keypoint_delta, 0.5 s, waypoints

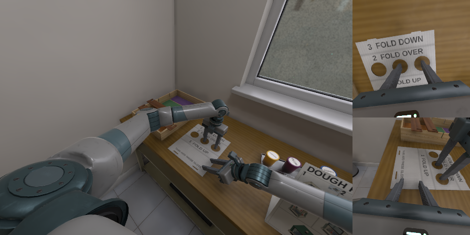R 167 633 387, -47 66 58, 77 0 63, 52. L 204 639 532, 0 100 0, 72 0 -70, 67. Base. Camera 653, 0 64 77, 100 0 0

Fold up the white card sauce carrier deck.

R500508500502502498502502498 L500502500471500529529500473 B500500500
